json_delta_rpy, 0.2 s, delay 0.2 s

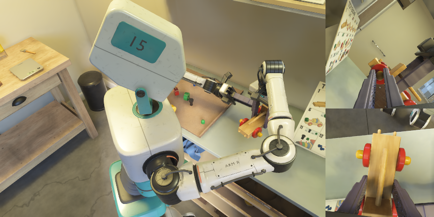R 505 -48 202, 1 0 -100, -26 97 0, 52. L 542 30 199, 41 -91 9, -49 -13 86, 17. Base. Camera -5 -581 987, 15 69 -70, 94 -32 -12

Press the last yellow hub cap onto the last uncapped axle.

{"right": {"grip": 0.32}, "left": {"position": {"x": 0.4, "y": -2.4, "z": 0.0}, "grip": 0.00}}
